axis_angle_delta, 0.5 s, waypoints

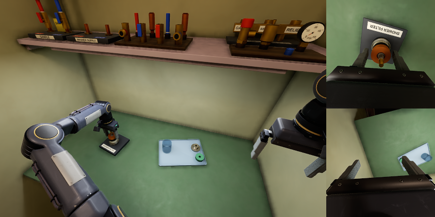R 356 -163 416, 0 0 -100, 0 100 0, 110. L 443 567 90, 0 0 -100, -9 100 0, 63. Base. Camera 51 37 740, 73 33 -60, 41 -91 0

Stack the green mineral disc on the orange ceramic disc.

right position: 0.0 -0.1 0.0
left position: 0.8 -3.1 6.5; rotation: -0.55 0.83 -0.06 0.6
base: 0.0 0.0 0.0
